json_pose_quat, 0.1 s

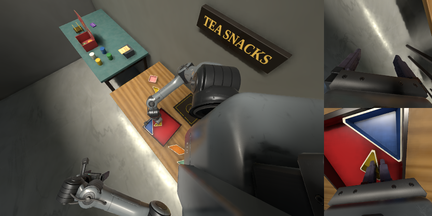R 230 -275 847, -9 7 -99, 81 -58 -12, 16. L 514 113 1049, 7 -6 -100, -100 -6 -6, 94. Base. Head -83 69. Camera 167 -55 1762, 4 -36 -93, -99 -12 0
{"right": {"position": [0.230, -0.275, 0.847], "rotation": [0.052, -0.888, -0.457, 0.026], "gripper": 0.016}, "left": {"position": [0.514, 0.113, 1.049], "rotation": [0.001, -0.725, 0.687, -0.046], "gripper": 0.094}, "base": [0.000, 0.000, 0.000], "head": [-1.454, 1.200]}

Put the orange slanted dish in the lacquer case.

{"right": {"position": [0.230, -0.275, 0.850]}}
